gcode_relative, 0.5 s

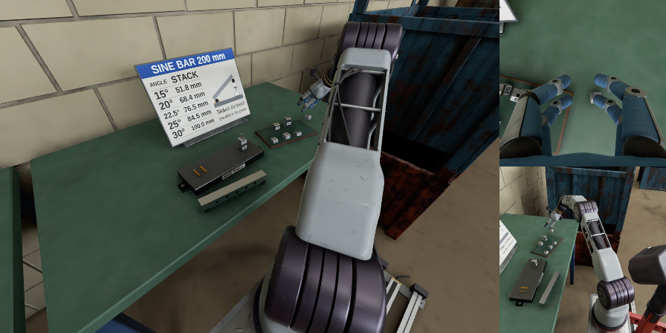R 770 -661 78, 56 -1 -83, -1 -100 0, 34, tips 18 -25 147, 18 25 147, -18 25 146, -18 -25 146. Camera 285 134 480, 55 -50 -67, -67 -74 0

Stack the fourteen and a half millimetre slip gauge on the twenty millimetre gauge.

G91 G1 X0.6 Y-23.0 Z-20.8
